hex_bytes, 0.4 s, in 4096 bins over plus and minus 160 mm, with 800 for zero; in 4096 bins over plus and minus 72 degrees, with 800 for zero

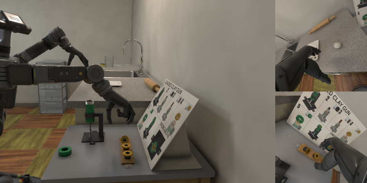R -65 312 797, -1 100 0, 98 0 18, 57, tips 15 10 124, 24 82 125, 6 83 125, -10 41 66, -21 39 59. L -369 155 1266, 0 100 0, -88 0 -48, 96, tips 15 12 123, 21 -106 124, 4 -106 125, -13 -107 122, -28 -104 102. Camera 437, 1 23 97, 100 -3 0

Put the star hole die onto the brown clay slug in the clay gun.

6CD93DAB480480389D665800800800800800800800800800800800800800800800801800800800800800000800800800800800800800800800800800800800800800
